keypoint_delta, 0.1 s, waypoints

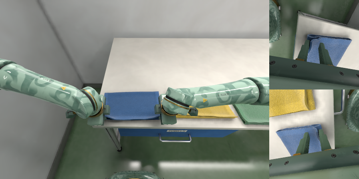R 122 481 232, -1 96 26, 2 26 -96, 26. L -141 482 230, 0 96 27, -2 -27 96, 26. Base. Head 0 52. Camera 1321, 0 79 62, 100 0 0

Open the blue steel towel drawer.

R500500486500504492499501491 L500499486500504491500501491 B500500500 E499500
